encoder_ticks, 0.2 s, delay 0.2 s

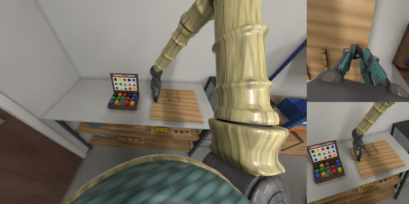R joints 138 20 6 110 -37 -33 61, 699 -312 78, 0 -1 -100, 62 78 0, 24. Torso joints 612. Base. Head -24 46. Camera 124 -33 661, 64 -28 -72, -41 -91 0
3615,2278,2112,3296,1628,1676,2742,24,612,0,0,2048,1775,2569

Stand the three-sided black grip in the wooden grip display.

3611,2333,2158,3297,1529,1634,2817,18,611,0,0,2048,1776,2569
